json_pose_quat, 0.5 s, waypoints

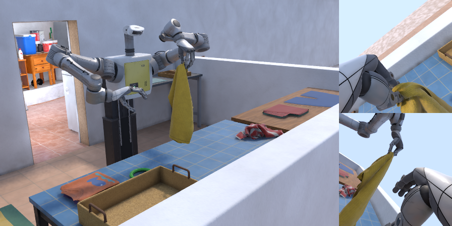R 558 -367 382, 33 63 -71, 33 62 71, 69, tips 12 9 134, 25 93 136, 6 94 135, -11 94 131. L 619 -67 542, 0 0 -100, -100 0 0, 0, tips 17 -41 134, 25 -54 136, 4 -53 136, -11 -51 131. Base. Camera 1850 -1432 810, -68 68 -28, 71 70 -3
{"right": {"position": [0.558, -0.367, 0.382], "rotation": [0.092, 0.225, 0.896, 0.372], "gripper": 0.069, "thumb": [0.012, 0.009, 0.134], "index": [0.025, 0.093, 0.136], "middle": [0.006, 0.094, 0.135], "ring": [-0.011, 0.094, 0.131]}, "left": {"position": [0.619, -0.067, 0.542], "rotation": [0.000, 0.706, -0.709, 0.001], "gripper": 0.000, "thumb": [0.017, -0.041, 0.134], "index": [0.025, -0.054, 0.136], "middle": [0.004, -0.053, 0.136], "ring": [-0.011, -0.051, 0.131]}, "base": [0.000, 0.000, 0.000]}

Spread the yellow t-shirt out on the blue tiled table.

{"right": {"position": [0.562, -0.327, 0.398], "rotation": [0.025, 0.319, 0.850, 0.418], "gripper": 0.057, "thumb": [0.013, 0.015, 0.134], "index": [0.025, 0.088, 0.136], "middle": [0.006, 0.089, 0.135], "ring": [-0.011, 0.086, 0.131]}, "left": {"position": [0.625, -0.057, 0.543], "rotation": [0.000, 0.763, -0.646, -0.001], "gripper": 0.001, "thumb": [0.022, -0.079, 0.115], "index": [0.019, -0.031, 0.125], "middle": [0.006, -0.040, 0.129], "ring": [-0.011, -0.052, 0.132]}}
